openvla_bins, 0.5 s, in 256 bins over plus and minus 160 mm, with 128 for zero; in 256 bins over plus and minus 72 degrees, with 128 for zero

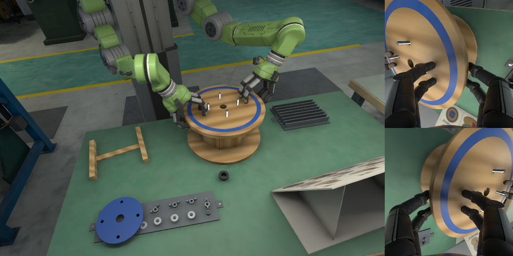R 7 -43 779, 53 49 69, 78 -60 -16, 58, tips 19 -41 147, 18 33 146, -18 33 146, -18 -38 147. L 224 -110 822, -37 78 51, 87 8 49, 58, tips 18 41 147, 18 -34 146, -18 -34 146, -18 38 147. Base. Camera 660, -9 -72 -68

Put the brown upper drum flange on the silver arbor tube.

128 128 128 128 128 128 150 128 123 128 128 136 129 128 135 129 128 122 128 127 128 128 128 128 128 149 128 132 128 128 121 129 128 120 129 128 134 128 128 128 128
